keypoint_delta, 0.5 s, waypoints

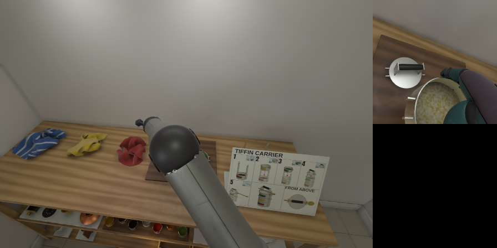R -104 677 571, -9 99 -14, 49 17 85, 96, tips 0 -6 122, 22 126 114, 4 117 124, -13 116 119, -29 117 92. Base. Camera 876, 0 67 75, 100 0 0

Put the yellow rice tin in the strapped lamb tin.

R612428513499500500501499499t497533502i500500500m501487503r501484505 B500500500
